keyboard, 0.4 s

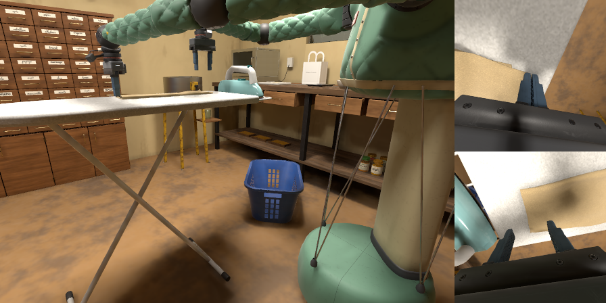R -111 -14 1213, -1 100 0, -79 0 -61, 60. L -450 86 1045, 0 100 0, -65 0 76, 2. Camera 981, 0 31 95, 100 0 0

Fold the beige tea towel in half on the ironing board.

L> d16 r35 s23 q3 x2
